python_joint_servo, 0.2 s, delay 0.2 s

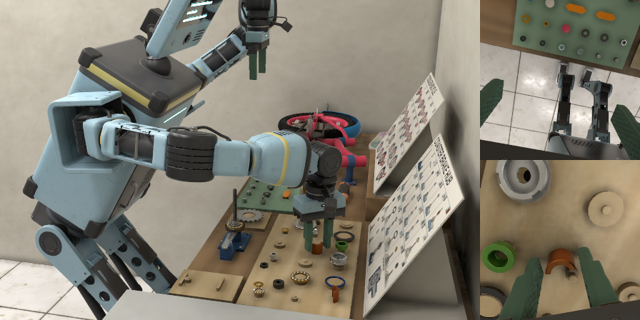R joints 125 34 -104 81 -85 80 -79, 595 -218 33, 0 -1 -100, -82 -58 0, 37. L joints 156 47 -78 113 -50 113 -103, 354 213 354, 0 0 -100, 0 -100 0, 110. Torso joints 366. Base. Camera 715 -1389 627, -24 92 -32, 97 25 -1
right.servo_j([2.175, 0.594, -1.810, 1.413, -1.478, 1.394, -1.384])
right.gripper.move(0.037)
left.servo_j([2.722, 0.826, -1.367, 1.974, -0.871, 1.964, -1.800])
left.gripper.move(0.110)
torso.move(0.366)
base.move(0.000, 0.000, 0.000)

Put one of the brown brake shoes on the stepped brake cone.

right.servo_j([2.175, 0.594, -1.810, 1.412, -1.478, 1.394, -1.384])
right.gripper.move(0.000)
